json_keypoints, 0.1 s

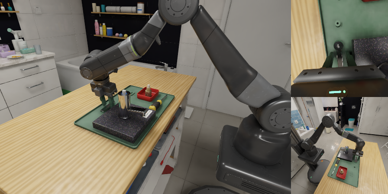R 691 49 24, 0 -19 -98, -100 1 0, 39. Base. Camera 240 570 419, 38 -80 -47, -89 -45 3
{"arm": {"points": [691.6, 72.1, 141.7, 720.6, 48.8, 23.8, 662.0, 49.5, 23.9]}, "base": [0.0, 0.0, 0.000]}

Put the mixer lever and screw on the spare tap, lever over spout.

{"arm": {"points": [691.9, 71.6, 137.9, 720.9, 48.3, 20.1, 662.4, 48.9, 20.1]}}
